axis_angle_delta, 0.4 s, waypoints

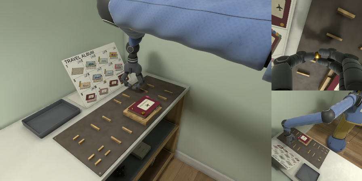R 652 -902 50, 1 0 -100, -100 4 -1, 8, tips 0 -17 158, 15 14 159, -15 13 160. Base. Camera 358 16 633, 24 -81 -53, -96 -29 0

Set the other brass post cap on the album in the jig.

position: -1.6 4.2 1.7; rotation: -0.01 0.01 1.00 34.5; gripper: 0.0; thumb: 0.0 0.2 -0.1; index: 0.0 -0.2 -0.1; middle: 0.0 -0.2 -0.1
base: 0.0 0.0 0.0
